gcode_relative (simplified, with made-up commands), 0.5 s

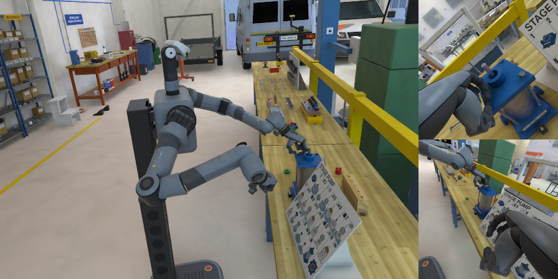R 330 -382 283, -17 38 -91, 91 42 1, 11, tips 17 28 107, 26 65 108, 6 44 75, -13 40 67. L 653 -15 223, 7 -2 -100, -93 36 -7, 2, tips 17 -32 107, 25 -57 109, 6 -44 73, -13 -41 66. Base. Camera 34 -1383 933, 11 92 -38, 99 -15 -7

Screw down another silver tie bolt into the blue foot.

T1 G91 G1 X0.0 Y0.0 Z0.0 A0.0 B0.0 C0.0 S11.0
T2 G91 G1 X-0.6 Y0.3 Z0.4 A0.1 B0.0 C0.5 S9.6
T2 M100 (thumb) 0.0 2.0 0.6
T2 M100 (index) 1.1 -5.0 0.0
T2 M100 (middle) 0.0 0.0 0.9
